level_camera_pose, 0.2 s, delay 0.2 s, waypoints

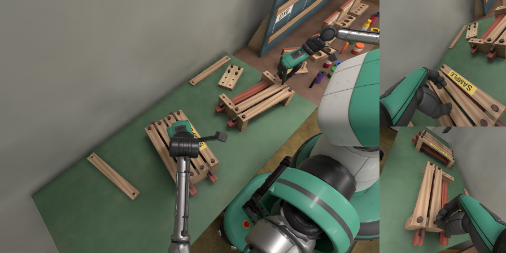R 388 700 665, 1 100 0, -98 1 -19, 0, tips 16 41 125, 24 52 125, 6 50 125, -10 40 66, -22 39 60. L -47 640 332, 0 100 6, 20 5 -98, 42, tips 15 -18 124, 24 -75 126, 6 -75 125, -10 -40 66, -21 -39 60. Base. Camera 828, -5 85 52, 100 6 0
R597675416501600500402501481000t500500500i500500500m500500500r500500500l500500500 L488660333500600506520505402042t500500500i500500500m500500500r500500500l500500500 B500500500

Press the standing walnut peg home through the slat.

R597678416t501517492i498492496m500492496r500500498l501500498 L488660333500600506520505402043r500500499
